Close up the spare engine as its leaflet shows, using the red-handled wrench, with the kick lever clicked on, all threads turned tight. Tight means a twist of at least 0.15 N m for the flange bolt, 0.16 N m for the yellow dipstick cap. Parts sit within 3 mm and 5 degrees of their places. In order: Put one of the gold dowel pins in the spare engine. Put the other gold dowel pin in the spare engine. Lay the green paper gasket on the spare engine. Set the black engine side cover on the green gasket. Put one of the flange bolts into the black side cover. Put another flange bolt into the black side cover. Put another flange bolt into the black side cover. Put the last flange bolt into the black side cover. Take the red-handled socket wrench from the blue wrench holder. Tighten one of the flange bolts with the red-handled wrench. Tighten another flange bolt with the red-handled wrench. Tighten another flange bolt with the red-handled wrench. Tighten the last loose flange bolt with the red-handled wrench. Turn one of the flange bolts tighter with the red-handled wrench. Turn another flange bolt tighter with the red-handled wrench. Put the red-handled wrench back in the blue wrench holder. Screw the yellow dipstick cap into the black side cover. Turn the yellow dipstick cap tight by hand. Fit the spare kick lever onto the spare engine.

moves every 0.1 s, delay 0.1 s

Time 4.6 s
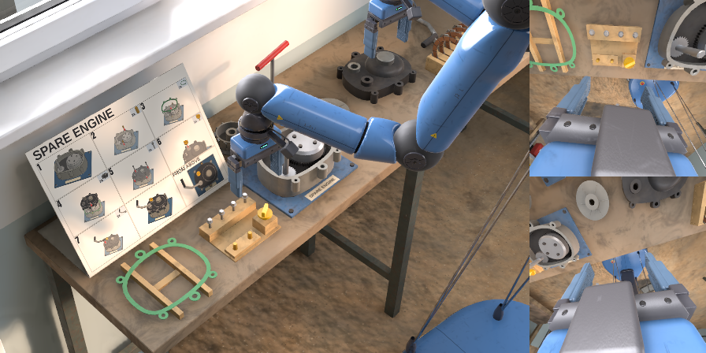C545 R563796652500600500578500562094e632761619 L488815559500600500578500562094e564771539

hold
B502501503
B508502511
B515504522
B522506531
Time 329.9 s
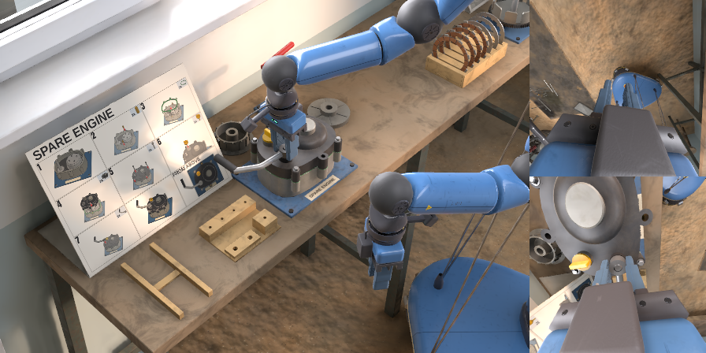C545 R504828596506600508572501430029e573757620 L547824501500600500483500599024e619783530

hold
R502507501500500500500
R501500501
R500497501
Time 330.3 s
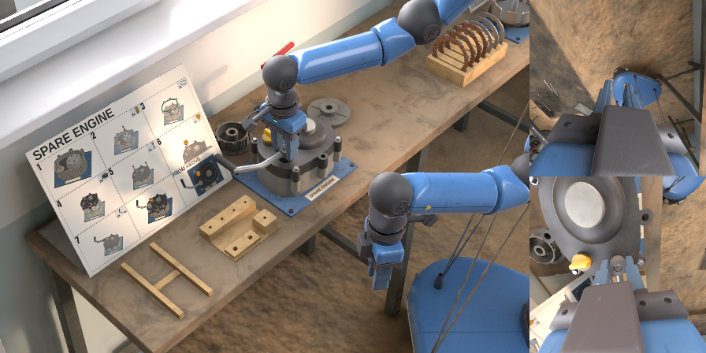C545 R504828596506600507572501430029e574758621 L547824501500600500483500599024e619783530

R500496500
R500495500
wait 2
R500497500
R500499500501500500513
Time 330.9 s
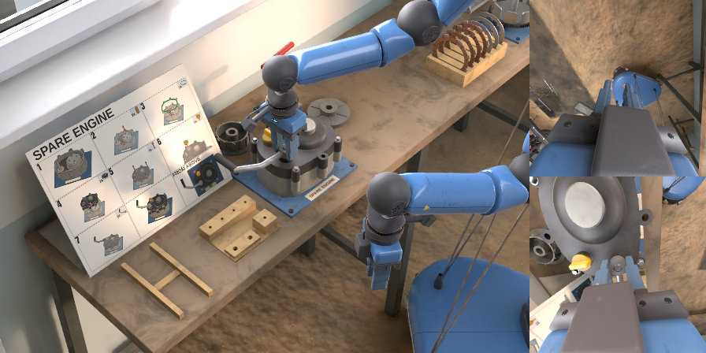C545 R504828596506600507572500430029e574758621 L546824501500600500483500599024e619783530

R500500500
hold
hold
hold
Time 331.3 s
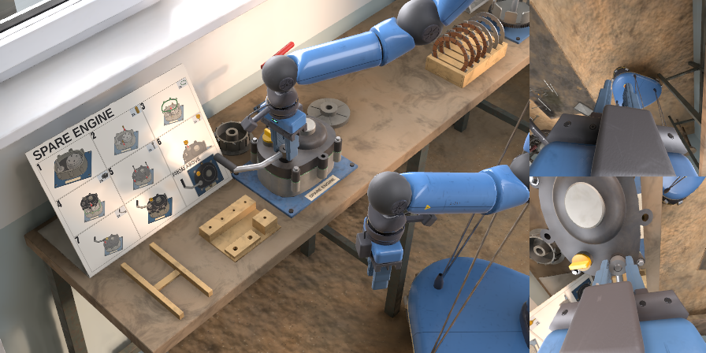C545 R504828596506600507571500430032e574758621 L546824501500600500483500599024e619783530

R501500501500500500500
hold
hold
hold
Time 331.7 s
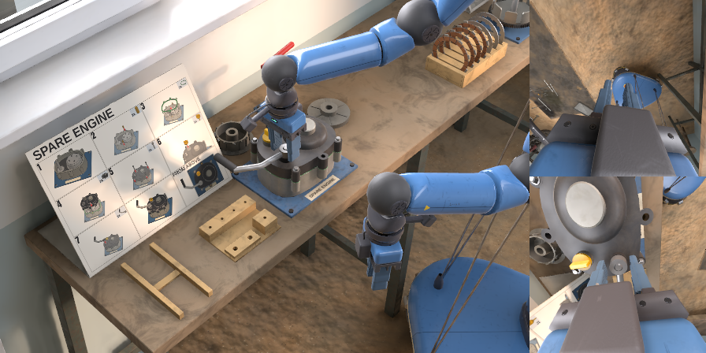C545 R504828596506600507571501430042e574758621 L546824501500600500483500599024e619783530

hold
R500488500
R501477502500499500500
R507478513500496500500
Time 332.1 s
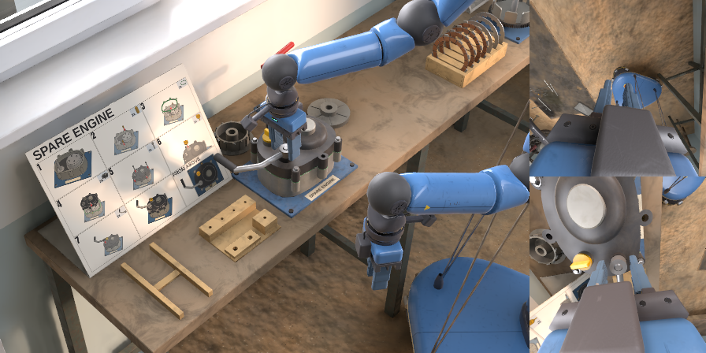C545 R504826596506600507571501430042e574758621 L546824501500600500483500599024e619783530

R515484528499492501500
R521489542499489501500
R525493550499486500500
R527496554499485500500
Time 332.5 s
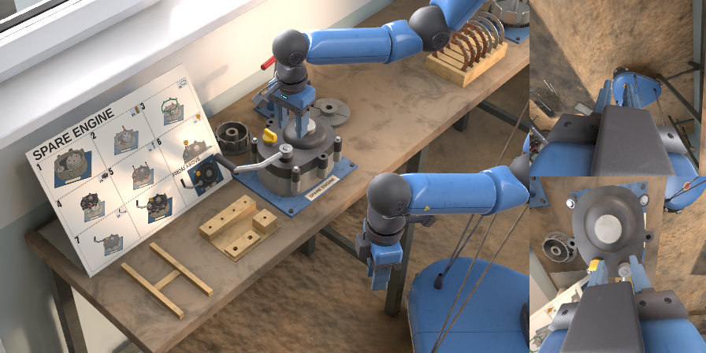C545 R509818607504600507579501438042e583767628 L546824501500600500483500599024e619783530

R528498554499486500500
R528500553499486500500
R527500553499485500500
R527500554499485500500
